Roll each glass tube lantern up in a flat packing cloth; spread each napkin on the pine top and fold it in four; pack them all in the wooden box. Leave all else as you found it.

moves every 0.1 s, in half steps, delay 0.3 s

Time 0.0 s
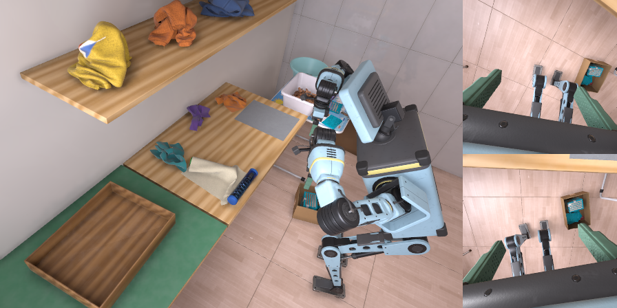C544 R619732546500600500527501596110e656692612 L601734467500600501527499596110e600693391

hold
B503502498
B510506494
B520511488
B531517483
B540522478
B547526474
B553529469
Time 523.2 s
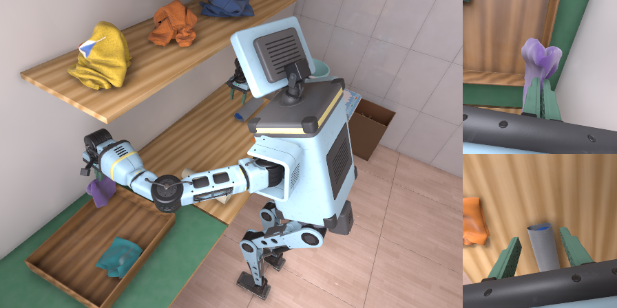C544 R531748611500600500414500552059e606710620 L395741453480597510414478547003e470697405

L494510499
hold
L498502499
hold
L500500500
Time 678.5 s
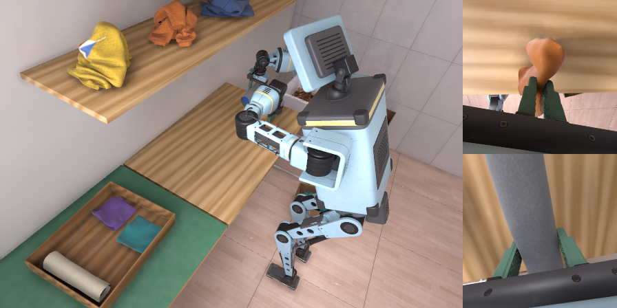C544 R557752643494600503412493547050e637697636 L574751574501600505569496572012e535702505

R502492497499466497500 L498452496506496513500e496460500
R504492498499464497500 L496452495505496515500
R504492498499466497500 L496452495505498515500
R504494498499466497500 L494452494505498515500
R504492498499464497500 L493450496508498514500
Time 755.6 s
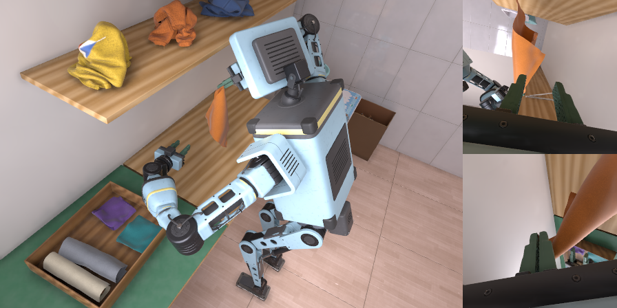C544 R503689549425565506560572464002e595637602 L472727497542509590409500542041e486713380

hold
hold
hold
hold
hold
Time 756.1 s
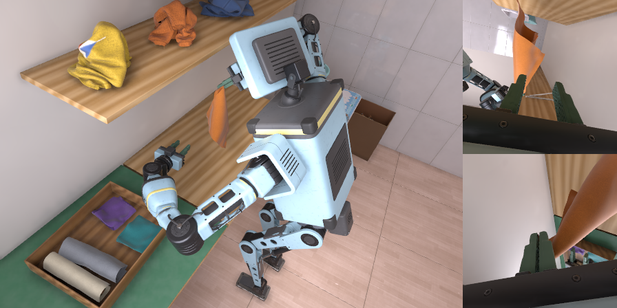C544 R503689549425565506560572464002e595637602 L472727497542509590409500542041e486713380

hold
hold
hold
hold
hold
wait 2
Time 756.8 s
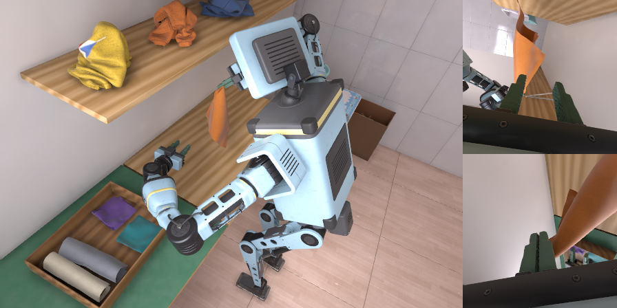C544 R503689549425565506560572464002e595637602 L472727497542509590409500542041e486713380

hold
hold
R502504501 L501500498e503510502
R502508501499500502500e496516511 L502502497500502500500
R503514502497502501500e492524516 L505504491
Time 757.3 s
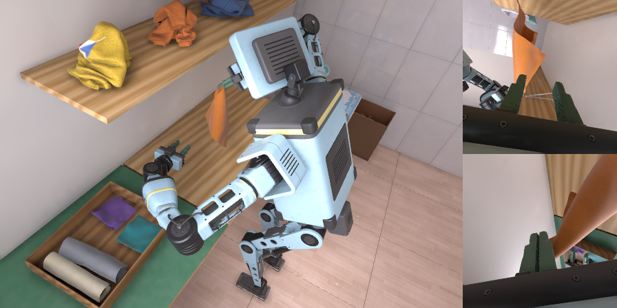C544 R503689549425565506560572464002e595637602 L472727497542509590409500542041e486713380

R505520503496504500500e490526517 L505504487500502500500
R505524503496504500500e489532519 L508504484501504498500e511506493
R507530504495504501500e487538522 L510506483501504498500e511512493
R507532504495504501500e490532517 L510506483500504500500e512508491
R507530504495504501500 L509504482502504501500e511502490
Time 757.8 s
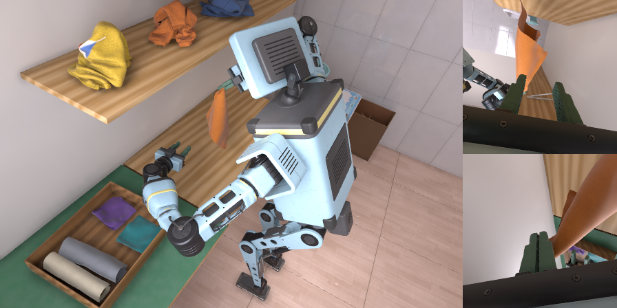C544 R504692549425565505559571462002e594641605 L473728495543509590410500543041e487714379

R508532502496506500500 L510506480501504498500e511504490
R508532502496506500500 L510506480501504498500e511504490
R508526502496504500500 L508504484e510504492
R507522504496504500500 L507504488500504500500e509504493
R505516503496502500500 L505504491e508506495
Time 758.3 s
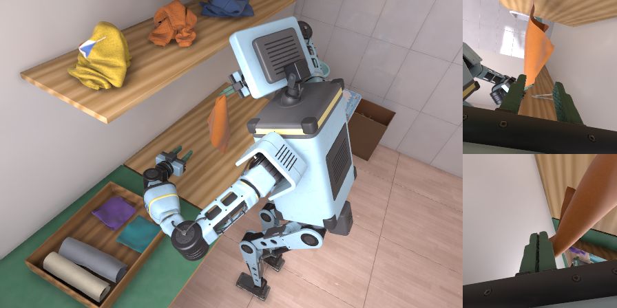C544 R506701551424565506557570456002e591649609 L475729490546508588411500546041e491716376

R502512501497502501500 L502502492e505506499
Le504504498
hold
hold
hold
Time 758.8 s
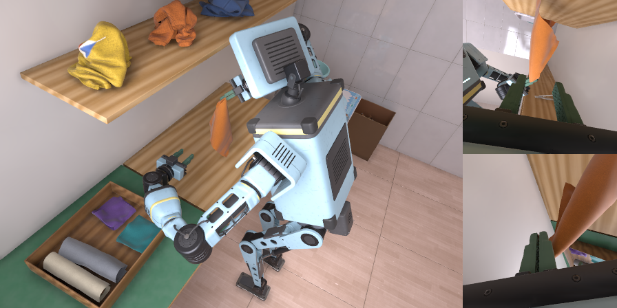C544 R507706551424565505555568452002e590652611 L477730487548507587413500548041e493717374

hold
hold
hold
hold
hold
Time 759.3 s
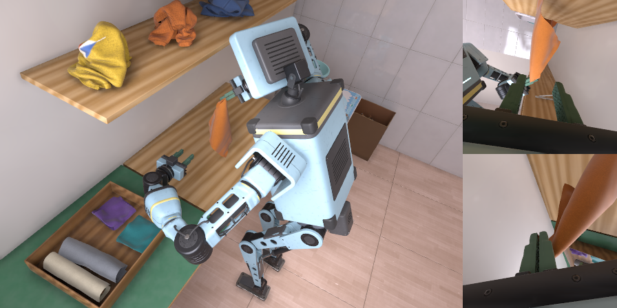C544 R507706551424565506555568452002e590652611 L477730486548507587413500549041e493717374

hold
hold
hold
hold
hold
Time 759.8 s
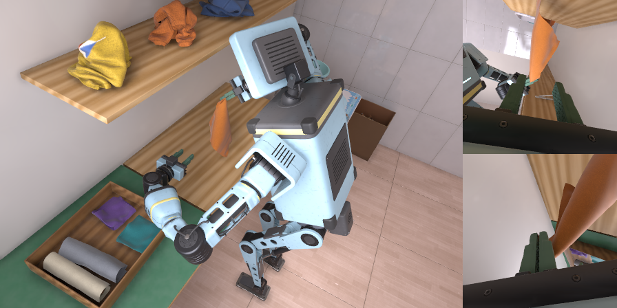C544 R507706551424565506555568452002e590652611 L477730486548507587413500548041e493717374

hold
hold
hold
hold
hold
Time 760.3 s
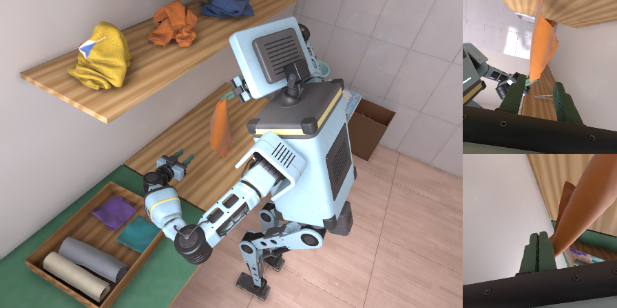C544 R507706551424565506555568452002e590652611 L477730486548507587413500548041e493717374

hold
hold
hold
hold
R498496496495496504500
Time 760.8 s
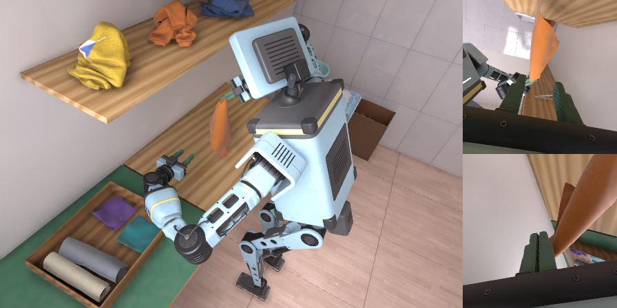C544 R507706551424565506555568452002e590652611 L477730486548507587413500548041e493717374

R493492491492492509500
R491490488491490511500
R489490487490488513500
R489490487489488514500
R490488485491486515500
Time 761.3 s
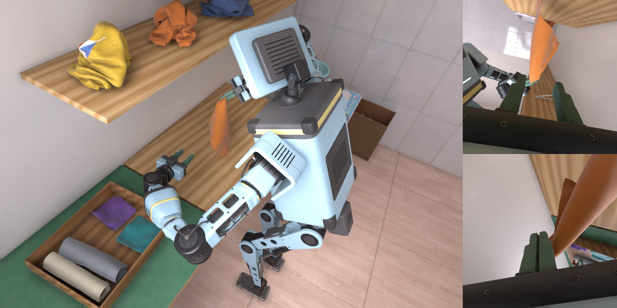C544 R507705550422562500554569451002e591654612 L477730486548507587413500548041e493717374

R490486485491484515500
R490484485489484514500
R490484485488484516500
R493484484490482517500
R494482483490482517500
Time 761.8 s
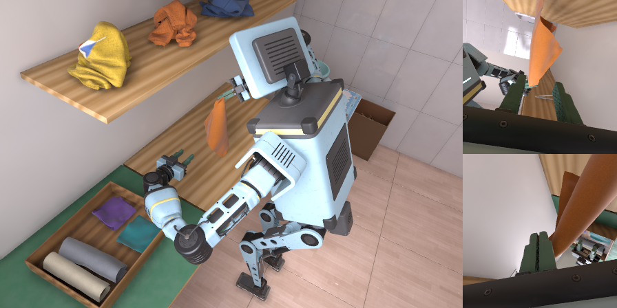C544 R504702546415551485551571452002e595660615 L477730486548507587413500548041e493717374

R494482483490480517500
R494482483491480515500e514518508
R496482484492478516500e515510507
R497482482492478516500e510506503 L500500500
R499482483492478516500e507512504
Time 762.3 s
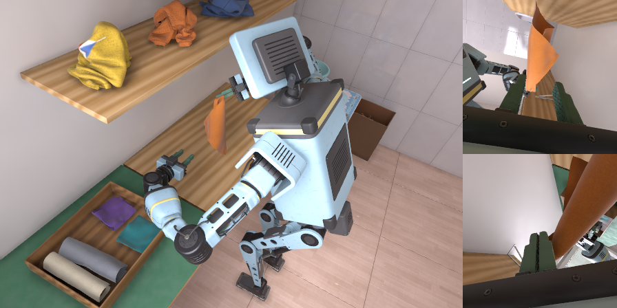C544 R502698541413535466548574454002e599668619 L477730486548507587413500548041e493717374

R501484482492476516500e508520507
R502482485494476517500e504524505
R505484484497476517500
R505486484498474515500
R505486484498474515500
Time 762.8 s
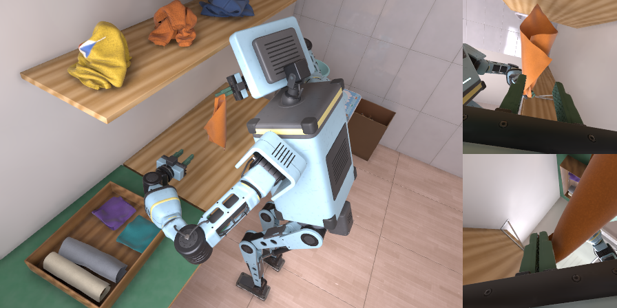C544 R501693537418519446546579459002e601671620 L477730486548507587413500548041e493717374

R505488487500474516500
R509490489501474514500
R510492487502474513500
R510492487504474512500e488522500
R509494489506476513500
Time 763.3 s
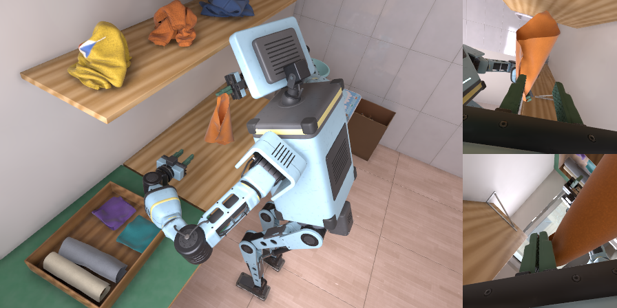C544 R503689533432508427543585469002e600679621 L477730486548507587413500548041e493717374

R510498492507476511500
R511498493508476510500
R511500493508476510500
R510502495511476509500
R509504496512478507500
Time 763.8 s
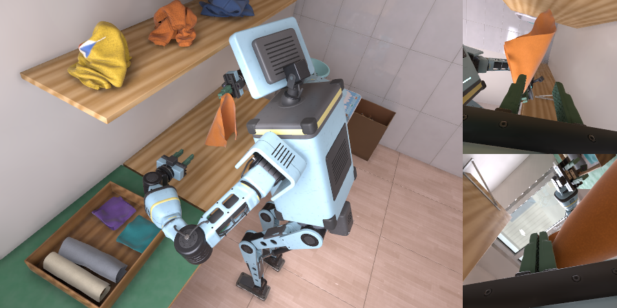C544 R506688530451506413539591485002e597683621 L477730487548507587413500548041e493717374

R509506496512478507500
R508508498515480507500
R509508501514482504500
R507504500510488503500
hold
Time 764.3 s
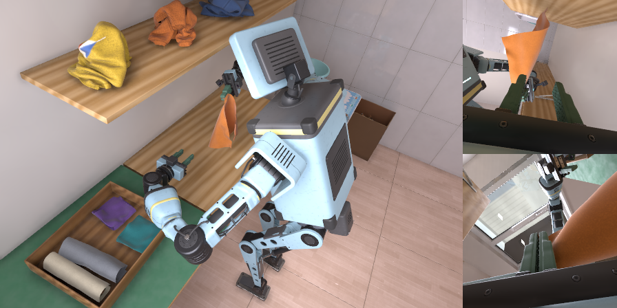C544 R508689528468512406534594501002e593683620 L477730486548507587413500548041e493717374

R500500500
hold
hold
hold
hold
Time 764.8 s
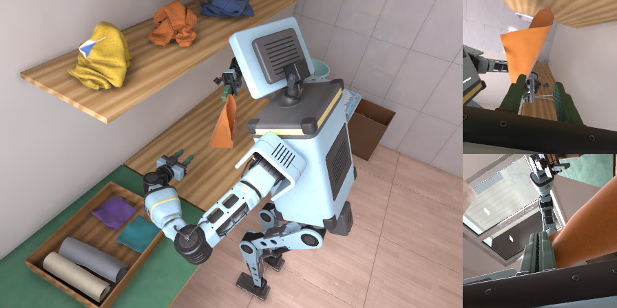C544 R509690529475517405532594509002e590681619 L477730486548507587413500548041e493717374

hold
hold
hold
hold
hold
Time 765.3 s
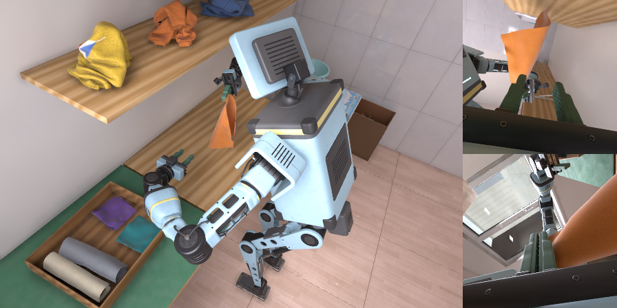C544 R509690529475517405532594508002e590681619 L477730486548507587413500548041e493717374

hold
hold
hold
hold
hold
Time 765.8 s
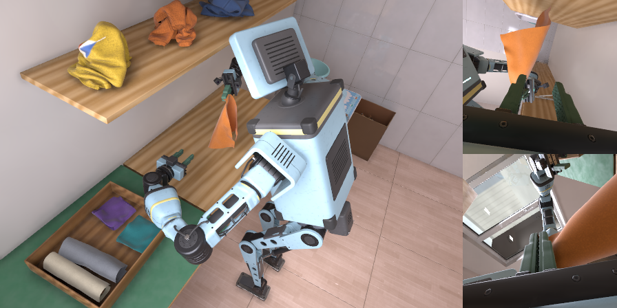C544 R509690529475517405532594508002e590681619 L477730486548507587413500548041e493717374

hold
hold
hold
hold
hold
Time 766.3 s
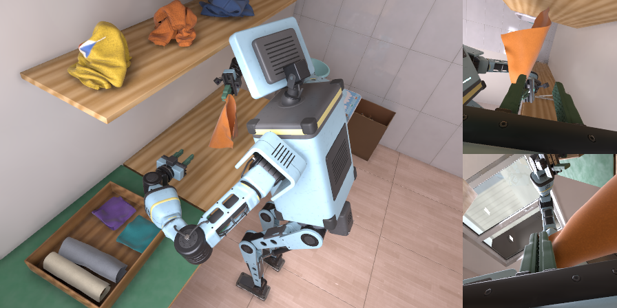C544 R509690529475517405532594508002e590681619 L477730486548507587413500548041e493717374

hold
hold
hold
hold
hold
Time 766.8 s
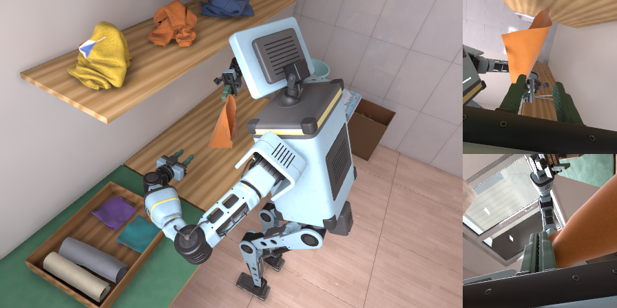C544 R509690529475517405532594508002e590681619 L477730486548507587413500548041e493717374

hold
hold
hold
hold
hold
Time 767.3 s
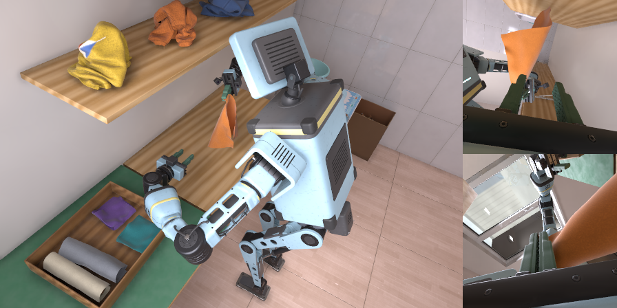C544 R509690529475517405532594508002e590681619 L477730486548507587413500548041e493717374

hold
hold
hold
hold
hold
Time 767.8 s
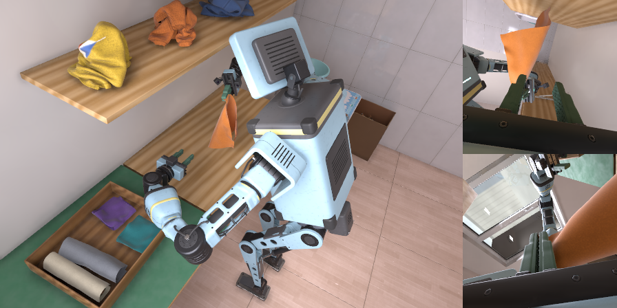C544 R509690529475517405532594508002e590681619 L477730486548507587413500548041e493717374

hold
R499500502501502498500
R496500502e504488500 L501502503
R494500506501504498500 L501502505502498501500e506512501
R493500508503506499500 L501502505500496500500e507516500
R492502509503508499500 L501504505500494500500e508516498
R488496512503510499500 L500498507500494500500e507508500
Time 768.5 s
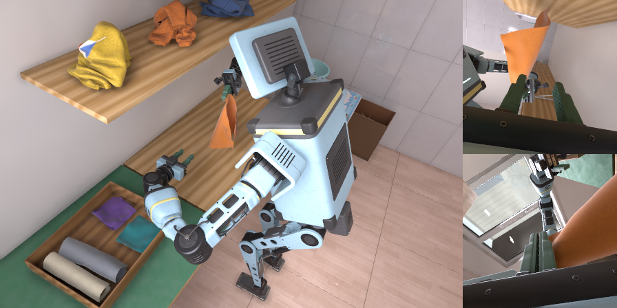C544 R509689529474518405532594508002e591679619 L477730487548507587412500548041e493718375

R486500515504512498500 L501504510500494500500e507512500
R484500516504514498500 L501504510500492500500e507512500
R482502517505516496500 L502504513500492500500e508512498
R481500519507516497500 L502504513500490500500e509512501
R480500521507516497500 L502506513500490500500e510514499
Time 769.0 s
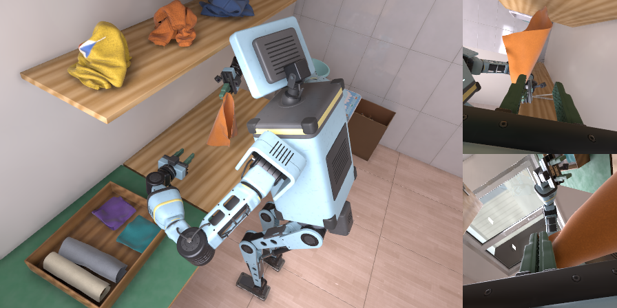C544 R506689532466520408534594508002e593678619 L477731489544507590410500544041e495721375

R480502521507518497500 L502504513500490500500e510512499
R482500522504518498500 L501504514500490500500e509512501
R482498522504518498500 L502504513500490500500e509512501
R480502521507516497500 L502506513500490500500e509514501
R480500521507516497500 L502504513500490500500e508514502
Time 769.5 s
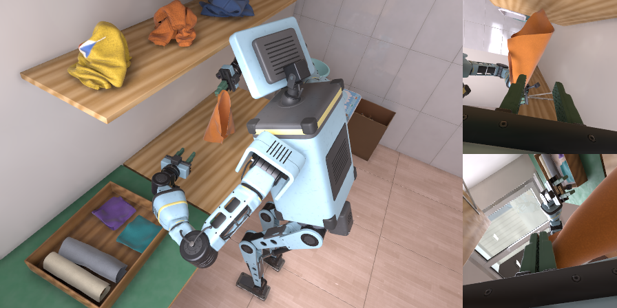C544 R501690537454526415538592507002e595673619 L477732492536507593407500536041e497725374

R480500521505518496500 L502504513500490500500
R482500522505518496500 L501504514500492500500
R482500522505516499500 L501504514500492500500
R482500522505516499500 L501504514500490500500
R482500522504518498500 L501506517500490500500
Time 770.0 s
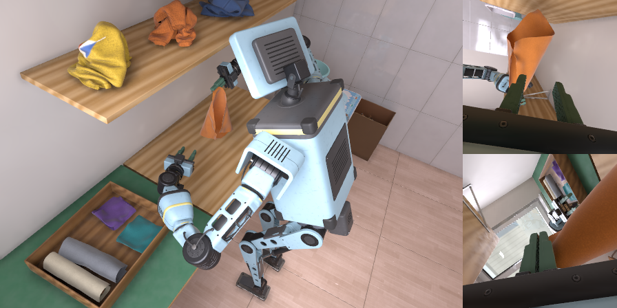C544 R496690543442531425542591504002e598667618 L478733495527507596404500527041e500728374

R482500522504518498500 L500506519500490500500
R482502522502518497500 L499506521500488500500
R482502522502518497500 L498504522500488500500
R482500522503518499500 L500504523500490500500
R482500522503518499500 L500504523499490502500
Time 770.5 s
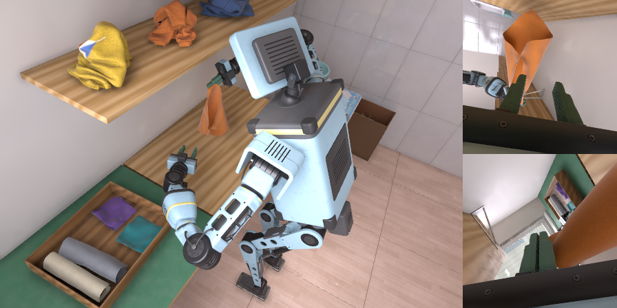C544 R492690549431534436544590501002e599659616 L478735500519507598402500519041e500729376

R482500522501518498500 L499504525499488502500
R481500524501518498500 L498504527500488500500
R481500524501518498500 L498504527500488500500
R483500525501518498500 L498504527500490500500
R484500523501520498500 L500504528500490500500
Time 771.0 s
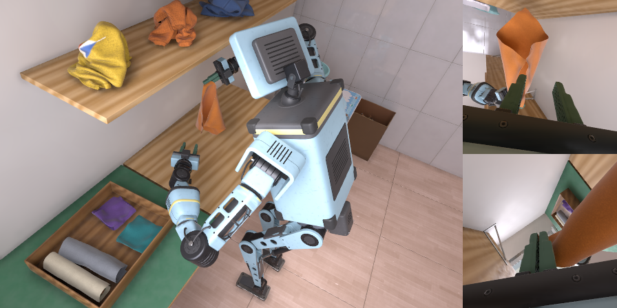C544 R487690555422536449545589495002e599651612 L478736506508507599400500508041e497730378

R484500523500520500500 L500504528500488500500
R482500522500518500500 L500502528500488500500
R484502523501518498500 L499502525500488500500
R484500523501516498500e490480482 L497504521500490500500
R486498520500516500500e492492493 L499506518498492499500
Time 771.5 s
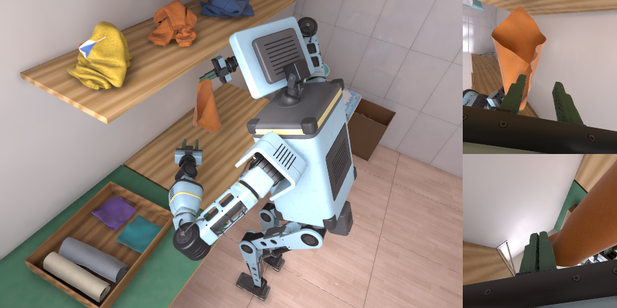C544 R482689562415537463544589488002e597642606 L478737514498507600400500498041e490726383

R488500516500514500500e491496495 L500506519498492499500
R489502514501512498500e492494493 L499504518500492500500
R492502514499510497500 L499504513500494500500
R495500509500508500500 L499502509499496502500
R496500507 L500500507
